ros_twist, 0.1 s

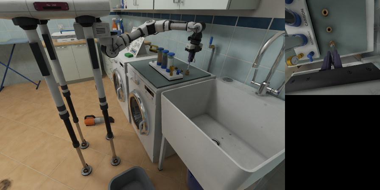R 779 -235 981, -1 10 -99, 100 3 0, 9. Base. Camera 78 -1023 1307, 31 78 -53, 93 -38 -1

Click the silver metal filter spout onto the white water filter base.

twist: {linear: {x: -0.010, y: 0.020, z: 0.082}, angular: {x: -0.01, y: 0.00, z: -0.17}}
gripper: {position: 0.000}
cmd_vel: {linear: {x: 0.000, y: 0.000}, angular: {z: 0.00}}
